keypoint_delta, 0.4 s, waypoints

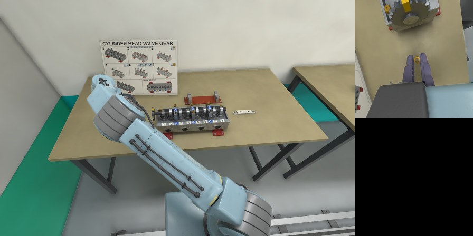R -199 560 509, 56 83 1, 3 0 -100, 12. Base. Camera 674, 0 76 64, 100 0 0

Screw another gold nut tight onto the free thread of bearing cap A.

R513444484492499520501499530 B500500500
